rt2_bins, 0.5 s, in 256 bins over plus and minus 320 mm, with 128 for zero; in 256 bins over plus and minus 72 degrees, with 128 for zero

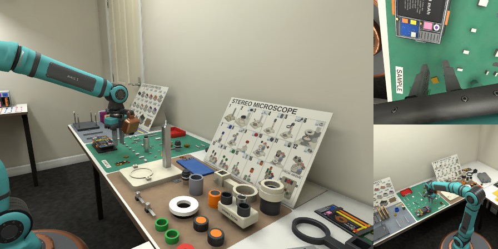R 432 -251 837, 0 2 -100, 94 -34 -1, 26. Base. Camera -507 -795 1182, 94 22 -24, 23 -97 0

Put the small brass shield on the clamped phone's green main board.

0 120 117 127 128 128 136 195 128 128 128
